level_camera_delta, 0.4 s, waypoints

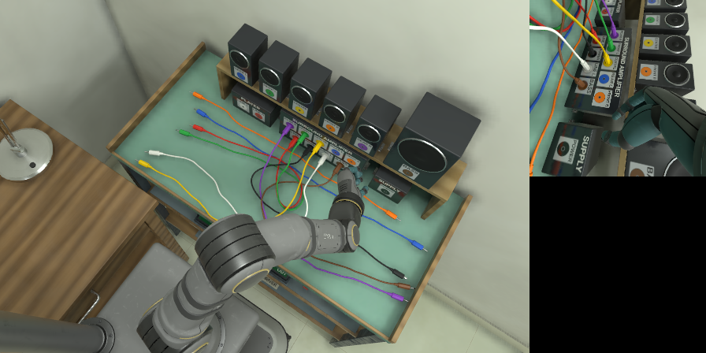R 229 937 374, 66 67 34, -31 -16 94, 13, tips 13 21 104, 13 58 106, 6 36 62. Base. Camera 1062, 0 92 38, 100 0 0

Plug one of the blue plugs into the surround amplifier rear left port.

R602538418495560499501t501500500i500500500m500500500 B500500500
